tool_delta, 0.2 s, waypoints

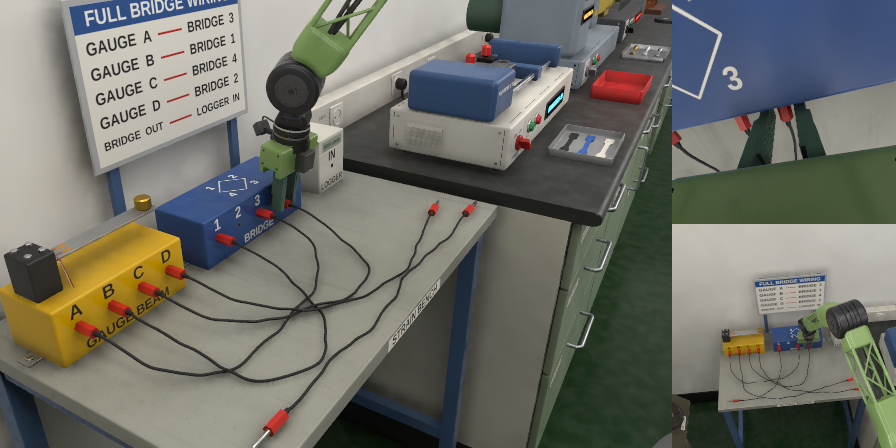R -99 500 1013, -14 99 8, 51 0 86, 25. Base. Camera 542, 0 47 88, 100 0 0

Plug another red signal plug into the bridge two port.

R499501498 B500500500
